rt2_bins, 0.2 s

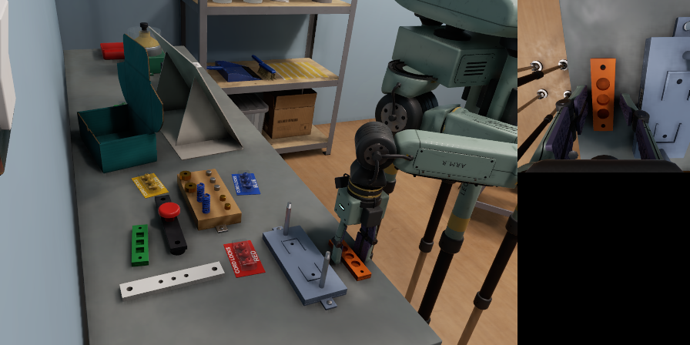R 461 202 23, 0 0 -100, 100 0 0, 48. Base. Camera 920 764 611, -34 -79 -51, -93 35 7

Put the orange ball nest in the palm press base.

0 128 128 128 128 128 128 206 128 128 128
